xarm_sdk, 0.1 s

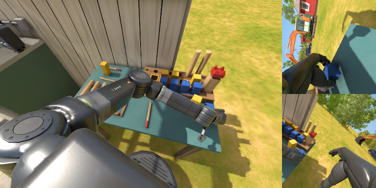R 418 -333 332, 17 5 -98, 95 25 18, 96, tips 15 -12 123, 23 106 124, 6 106 125, -10 40 67, -21 39 60. L 496 -155 27, 55 14 -82, -25 97 0, 42, tips 15 -17 125, 24 -74 126, 6 -74 126, -10 -40 66, -21 -39 60. Base. Head 31 50. Camera 90 36 602, 50 33 -80, 51 -86 -4
right.set_servo_cartesian([418.4, -332.6, 332.2, 169.9, -0.3, 104.7])
right.set_gripper_position(850)
right.move_thumb(15.1, -12.3, 123.0)
right.move_index(23.2, 105.6, 124.3)
right.move_middle(6.1, 106.3, 125.3)
right.move_ring(-9.9, 39.6, 66.6)
right.move_little(-21.4, 38.8, 59.9)
left.set_servo_cartesian([496.2, -154.9, 26.8, -179.9, 34.8, -165.4])
left.set_gripper_position(376)
left.move_thumb(15.1, -16.6, 124.8)
left.move_index(24.0, -73.8, 125.8)
left.move_middle(6.1, -74.1, 125.8)
left.move_ring(-10.4, -40.4, 66.0)
left.move_little(-21.5, -39.1, 60.0)
base.move(0.0, 0.0, 0.0)
head.move(30.6, 50.2)

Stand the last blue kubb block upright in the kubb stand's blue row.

right.set_servo_cartesian([418.5, -332.6, 332.3, 169.9, -0.2, 104.7])
right.move_thumb(14.9, -12.0, 123.1)
right.move_index(22.6, 105.6, 124.2)
right.move_middle(5.4, 106.3, 125.3)
right.move_ring(-10.3, 39.9, 66.6)
right.move_little(-21.2, 38.8, 59.8)
left.set_servo_cartesian([496.2, -154.8, 26.7, -179.9, 34.8, -165.4])
left.set_gripper_position(228)
left.move_thumb(16.0, -34.6, 120.8)
left.move_index(23.0, -66.8, 123.8)
left.move_middle(6.1, -67.1, 122.8)
left.move_ring(-10.4, -40.4, 63.0)
left.move_little(-20.5, -39.1, 57.0)
base.move(0.1, 0.0, 0.0)
